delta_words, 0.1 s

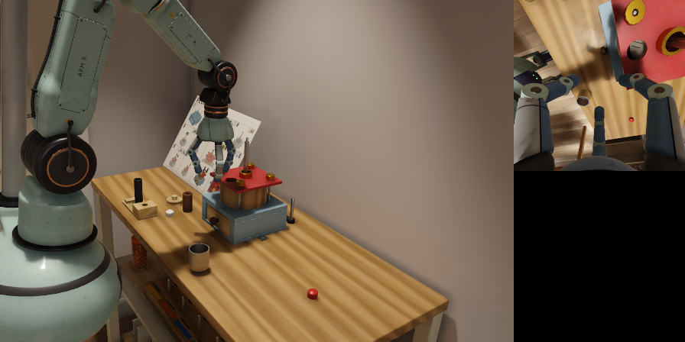R -90 438 1119, -2 100 1, 98 2 -22, 65, tips 0 -41 146, 35 20 146, -35 20 147. Base. Camera 641, 2 36 93, 100 -5 0

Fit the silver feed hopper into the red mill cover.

R left 7 near 61 tipnear 1 tipleft 1 close 1t500500500i500500500m500500500 B500500500
